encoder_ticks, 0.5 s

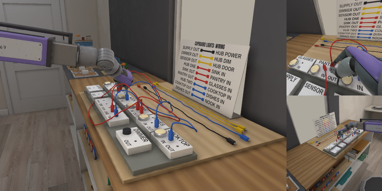R joints 17 80 66 47 -54 -11, 686 -27 937, 5 67 -74, 98 -17 -9, 0, tips 15 42 122, 15 65 123, 6 33 72, -8 29 65, -17 31 58. Torso joints 686. Base. Camera 224 -963 1212, 51 81 -30, 84 -54 -1
2236,2953,66,2583,1435,1928,0,15,42,122,15,65,123,6,33,72,-8,29,65,-17,31,58,686,0,0,2048

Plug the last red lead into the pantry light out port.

2238,2940,68,2598,1446,1908,0,15,52,118,16,55,121,7,33,71,-8,29,64,-16,31,58,686,0,0,2048
